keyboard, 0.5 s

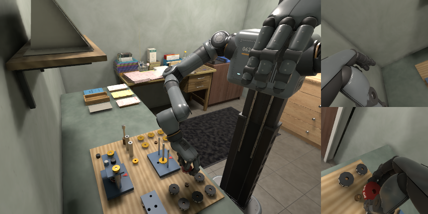R 118 562 512, 0 100 -1, 73 -1 -68, 38, tips 17 19 123, 26 73 125, 6 74 125, -13 41 57. L 192 89 295, 0 100 0, 76 -1 65, 96, tips 17 13 122, 29 -106 123, 6 -107 125, -18 -107 121. Base. Camera 674, 1 48 88, 100 -1 0

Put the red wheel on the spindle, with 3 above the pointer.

R> a49 r47 w59 e35 x15 thumb 0 1 0 index 0 -2 0 middle 0 -1 0 ring 0 2 -1
